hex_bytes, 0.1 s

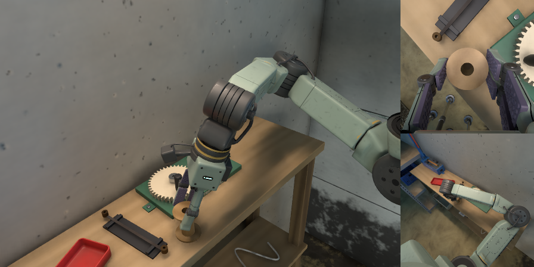R -59 489 500, -37 93 -3, -9 0 100, 51. Camera 552, -3 53 85, 100 6 0

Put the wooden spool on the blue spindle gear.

82181F7867F680081BA57
